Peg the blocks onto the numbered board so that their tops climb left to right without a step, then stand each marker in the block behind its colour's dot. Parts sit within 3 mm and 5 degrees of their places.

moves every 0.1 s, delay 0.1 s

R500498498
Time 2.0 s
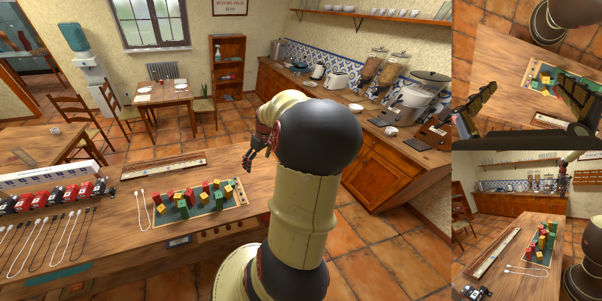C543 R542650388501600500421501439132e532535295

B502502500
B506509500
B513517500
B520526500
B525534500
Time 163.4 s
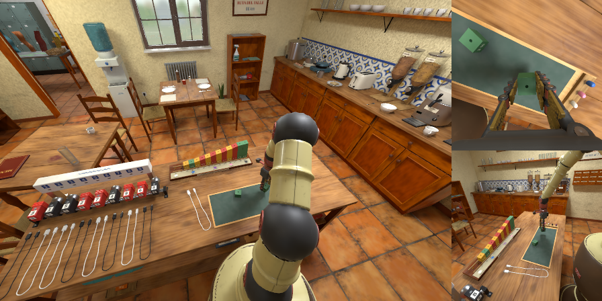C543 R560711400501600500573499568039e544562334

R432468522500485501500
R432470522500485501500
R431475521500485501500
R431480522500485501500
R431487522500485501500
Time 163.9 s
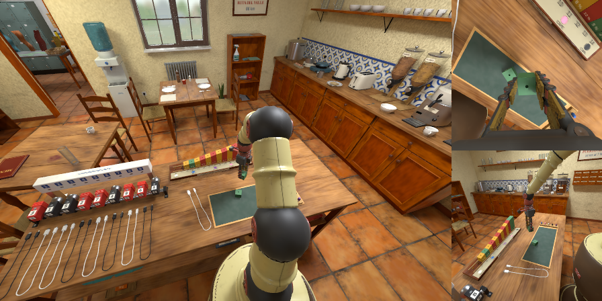C543 R524695412502600500552499586039e527557333

R432493522500485501500
R432497522500485501500
R431498522500485501500
R431499521501485501500
R432499521501485501500
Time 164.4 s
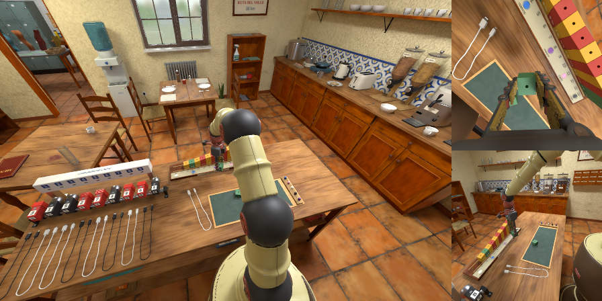C543 R488692424502600500526500597039e510564340

R432500522501485501500
R432503522500485501500
R432509522500485501500
R433515522501485501500
R436518520501486501500
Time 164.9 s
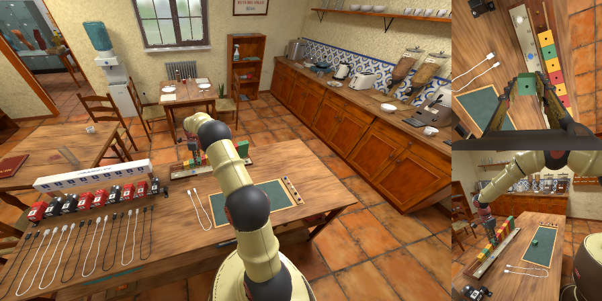C543 R452693437502600500499500600039e492580350

R441519519501487501500
R451521516501489502500
R461522512501491502500
R476522508501494501500
R488520504501497501500
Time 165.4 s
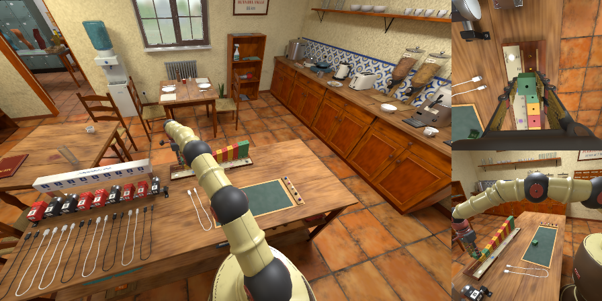C543 R423704446502600500477500597039e476608359

R497518501
R502513499501499501500
R503509498
R502505499
hold
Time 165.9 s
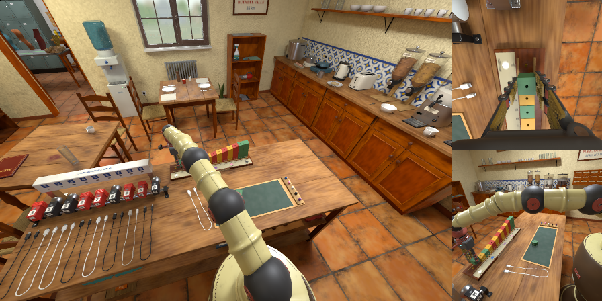C543 R419713448501600501473499596039e473617360

hold
hold
hold
R502498498
hold
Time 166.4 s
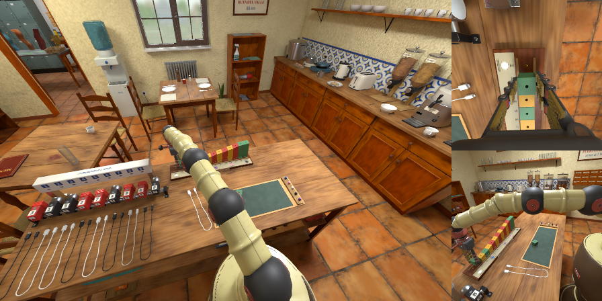C543 R419714448501600501474499596039e473618360

R502498498
R503498498
R503498498
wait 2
R503500498
R505501498500501500500
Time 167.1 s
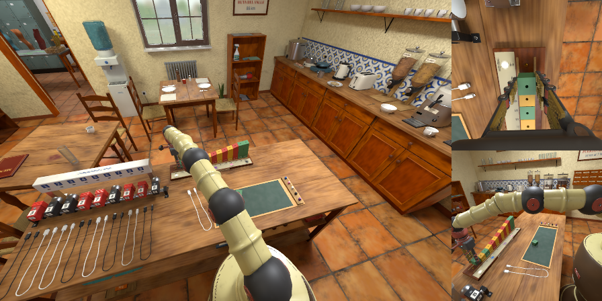C543 R420714448501600501474499596039e474617360

R505502499
R504502499
R502503498
R501503498
R501503498
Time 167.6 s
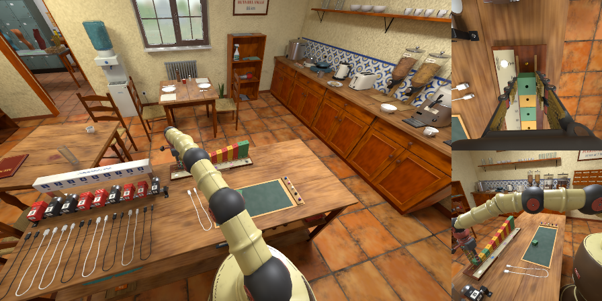C543 R421717448501600501474499597039e474617361

R501503499
R502504498
R502505498
R502503498
R502501498
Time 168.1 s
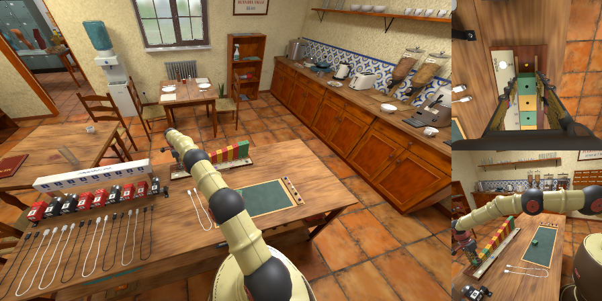C543 R421719448501600501474499597039e474619361

hold
hold
R502500498500500499519
hold
hold
hold
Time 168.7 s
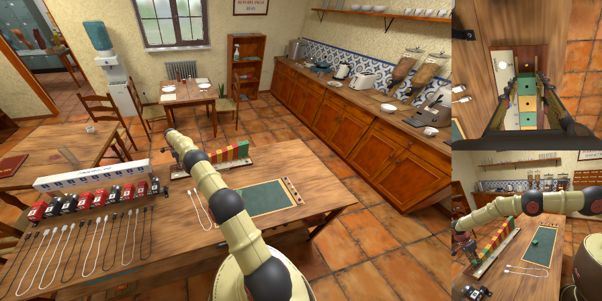C543 R421720448502600501474499597040e474620361

hold
hold
R501495499
R501490499
R502481498
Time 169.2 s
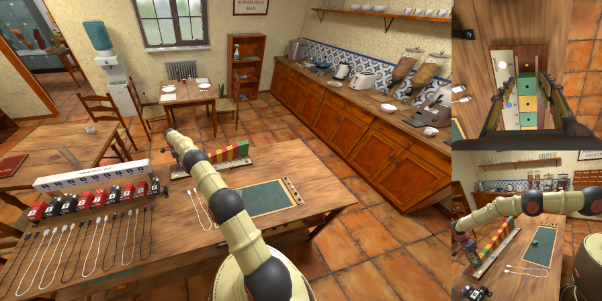C543 R421720448502600501474499597058e474620361

R504471497
R512462493500497501500
R525460487500492501500
R538463480500488500500
R547470476500485500500
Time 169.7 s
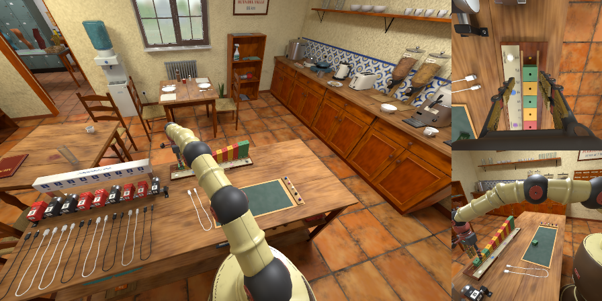C543 R426706445501600502469499595058e478603357

R552477474499484500500
R557483472499482499500
R563489469499480499500
R566494466498478499500
R567497466498478499500
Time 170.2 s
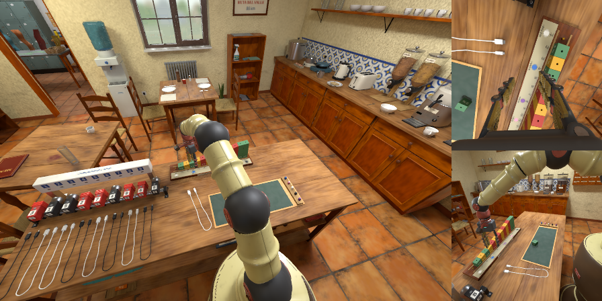C543 R454695431500600503441498581058e494575346

R566501467499479499500
R566505467499479499500
R566512466499479499500
R566519466499479499500
R566524467499479499500
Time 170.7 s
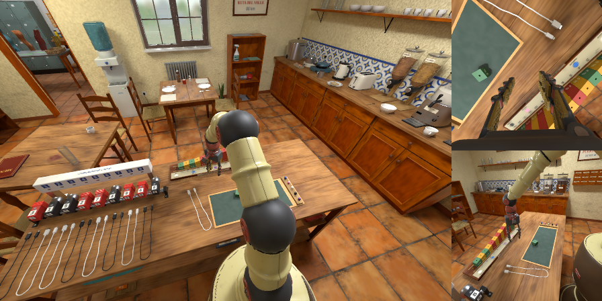C543 R489697414499600502414499551058e512561335

R563526468499479499500
R556524471499481499500
R546520476499485499500
R530513484500490499500
R516507491500495498500
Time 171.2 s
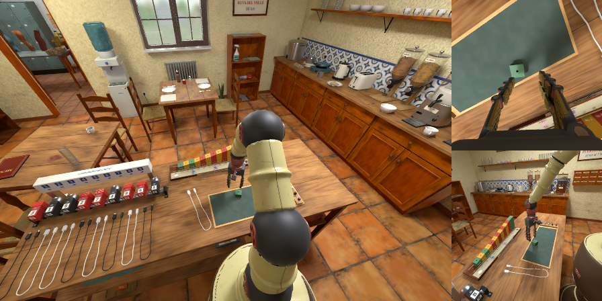C543 R519710398499600500402499518058e525560332

R507501496500498498500
Re498497513
hold
Re498499510
hold
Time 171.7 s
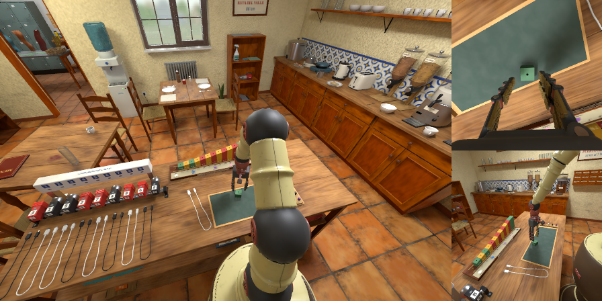C543 R524712396500600500401500513058e527559333

hold
R499504498
R498511498
R499517499499500501500
R499519500
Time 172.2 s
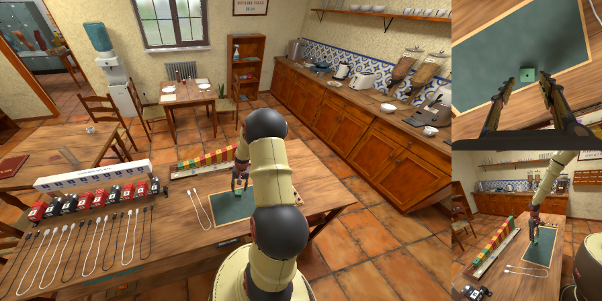C543 R523715396500600500401500513058e526560335

R500519499500500500500
R500517497
R500511498
R500506499
hold
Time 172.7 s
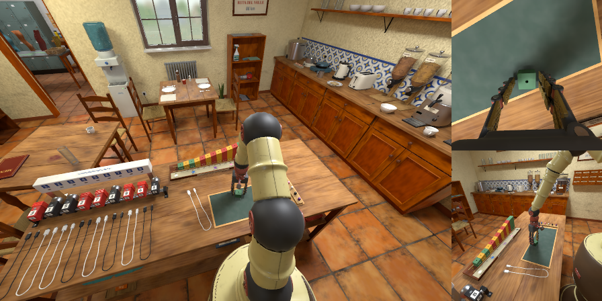C543 R523725395500600499401500513058e526567341

R500499499
hold
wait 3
R498498499
hold
hold
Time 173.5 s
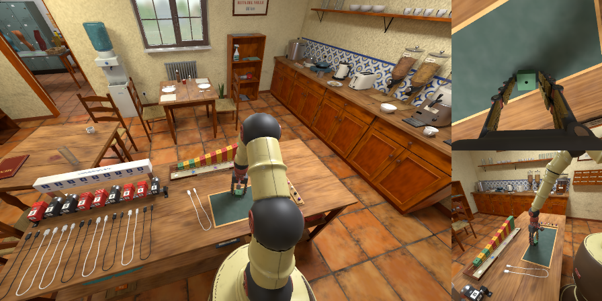C543 R523725396500600499401500513058e526567341

hold
R500498499500500500460
R500498499500500500460
R500498499501500500460
hold
R500498498500500500500
hold
